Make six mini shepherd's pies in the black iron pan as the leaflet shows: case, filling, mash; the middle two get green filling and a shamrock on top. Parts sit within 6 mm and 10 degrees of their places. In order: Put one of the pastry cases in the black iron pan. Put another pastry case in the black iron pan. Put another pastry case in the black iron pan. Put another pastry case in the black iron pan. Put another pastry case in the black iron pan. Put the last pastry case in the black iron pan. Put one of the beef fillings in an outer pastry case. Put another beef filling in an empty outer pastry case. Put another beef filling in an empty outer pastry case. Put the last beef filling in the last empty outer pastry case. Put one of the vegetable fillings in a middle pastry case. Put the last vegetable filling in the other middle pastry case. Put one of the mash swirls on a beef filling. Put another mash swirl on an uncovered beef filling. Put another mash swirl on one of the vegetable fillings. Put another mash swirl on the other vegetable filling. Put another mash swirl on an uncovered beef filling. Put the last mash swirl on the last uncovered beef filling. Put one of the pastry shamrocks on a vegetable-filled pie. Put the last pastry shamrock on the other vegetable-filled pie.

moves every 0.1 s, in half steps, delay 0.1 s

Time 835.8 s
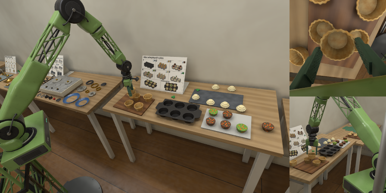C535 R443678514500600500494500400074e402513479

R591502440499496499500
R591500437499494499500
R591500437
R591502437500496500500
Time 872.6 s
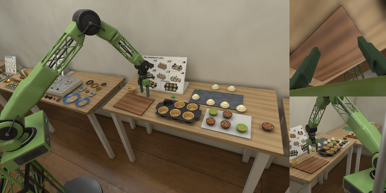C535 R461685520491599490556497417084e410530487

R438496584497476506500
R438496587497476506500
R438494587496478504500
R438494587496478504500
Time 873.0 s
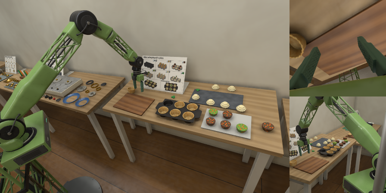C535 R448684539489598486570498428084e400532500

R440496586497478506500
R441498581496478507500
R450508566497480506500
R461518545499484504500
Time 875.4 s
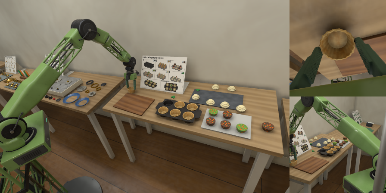C535 R431694560486597478584500445074e392544517

R506490500
R513472498501502499490
R533464482503508497500
R559470454504512496500
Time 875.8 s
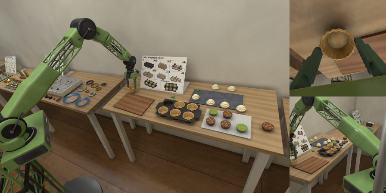C535 R434690558487597480582499443074e393541514

R578482433504516496500
R581488425505516494500
R581488425505516494500
R582488426505516494500
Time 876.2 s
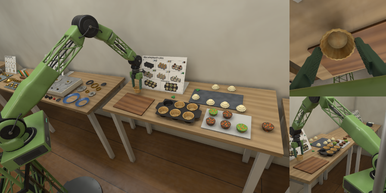C535 R451686543488598485575499434074e403537501

R582488426504516493500
R582488426504516493500
R581488425505516494500
R582490426505516494500
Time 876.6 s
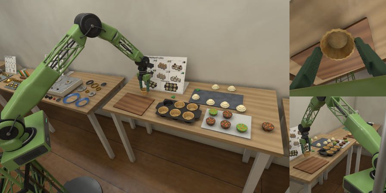C535 R469684527491599490566498425074e413535488

R582490426505516494500
R581488425505516494500
R581488425504516493500
R582488426504516493500
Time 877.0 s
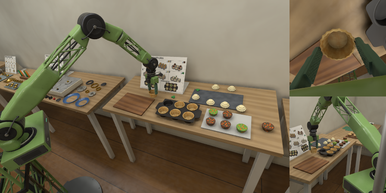C535 R486681511494600495557499418074e422534474

R582490426505516494500
R583490425505516494500
R574498432505514494500
R558510450504512493500
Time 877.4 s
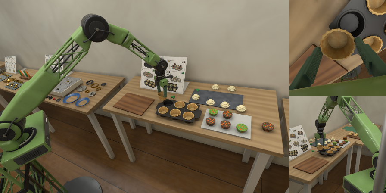C535 R504680495498600499547500412074e430536461

R536514468501508496500
R515506487
hold
hold
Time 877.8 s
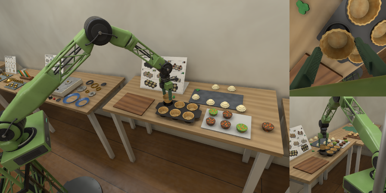C535 R508681491500600500544500410074e432538458

hold
R500528500
R500552500
R500558500
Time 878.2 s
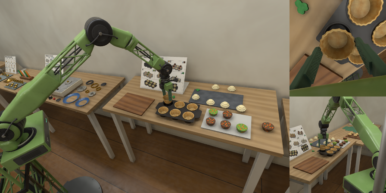C535 R508687491500600500544500410074e434542459

R500544500501500499500
R500530500
R500524500
hold
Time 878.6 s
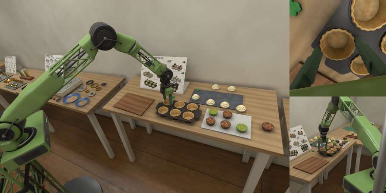C535 R508695491500600500544500410074e436546460

R500500500
hold
hold
R500500500500500500514
R500500500500500500510
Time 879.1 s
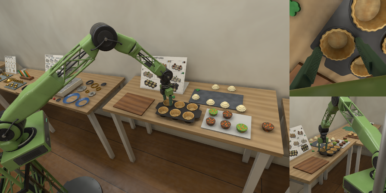C535 R508695491500600500544500410074e436547460

hold
hold
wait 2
R500496500
R500484500
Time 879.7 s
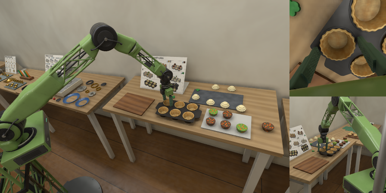C535 R508695491500600500544500410084e436546460

R501468501
R504452501
R506444503
R506448503
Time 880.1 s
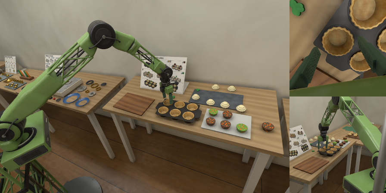C535 R509687492500600500544500410084e433541459

R504458501
R503480500
hold
R500500500
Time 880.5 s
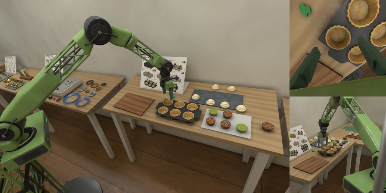C535 R510680492500600500544500410084e432538458

hold
B500499500
B502495500
B507488500
B513480500
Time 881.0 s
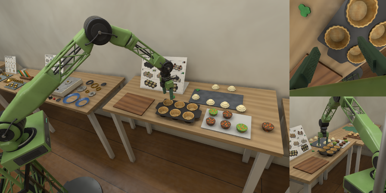C535 R511680491500600500544500410084e434538457

B518471499
B521463499
B525456499
B530451499
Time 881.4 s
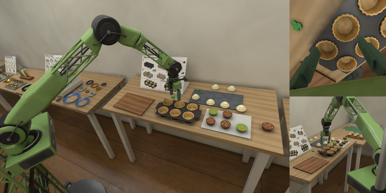C535 R527680482500600500543500410084e450538448

B532447499
B533443499
B535441499
B536441499
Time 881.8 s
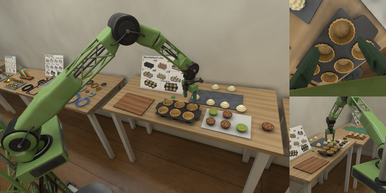C535 R552680468500600500543500410084e474537434

B536441499
B534443499
B532446499
B530451499
